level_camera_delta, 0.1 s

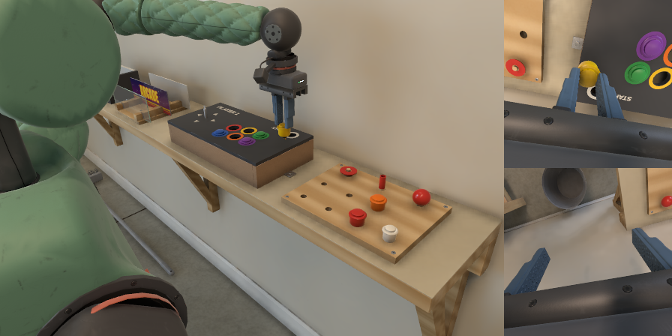R 426 172 427, 0 100 0, -60 0 80, 110. L 52 355 857, 0 100 0, -66 0 75, 23. Camera 491, -3 49 87, 100 7 0

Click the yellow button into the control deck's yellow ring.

R500500501500500500500 L465500541500500501491
